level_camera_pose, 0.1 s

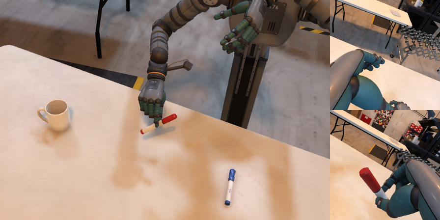R 19 957 857, 7 87 -49, -26 -46 -85, 3, tips 17 34 124, 16 60 126, 6 45 63, -10 42 56, -22 42 51. L 181 621 897, -83 56 -4, -8 -4 100, 96, tips 15 12 123, 21 -106 124, 4 -106 125, -13 -107 122, -28 -104 102. Camera 1120, 3 72 69, 100 -4 0
R505739464507587451474454415003t500500500i500500500m500500500r500500500l500500500 L545655474417556496492496600096t500500500i500500500m500500500r500500500l500500500

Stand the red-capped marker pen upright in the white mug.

R496738467508585448459455421000t503522492i504479491l501499501 L545655474417556495492496600096
